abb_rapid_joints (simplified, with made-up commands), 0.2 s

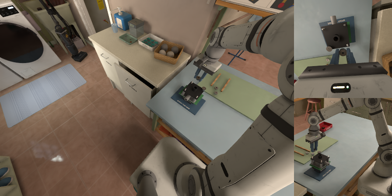R joints -33 18 102 0 60 -142, 480 272 175, 0 0 -100, 9 100 0, 23. Torso joints 489. Base. Camera -27 197 626, 38 37 -85, 69 -72 0
MoveAbsJ [-32.9,18.0,101.6,0.0,60.3,-142.1], v10, fine, tool0;
g_MoveTo 23.2;
Set_torso [489.0];
Set_base [0.0,0.0,0.0];

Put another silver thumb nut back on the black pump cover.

MoveAbsJ [-37.1,13.7,106.4,0.5,60.2,-154.8], v300, fine, tool0;
g_MoveTo 20.2;
Set_base [0.1,0.0,0.0];
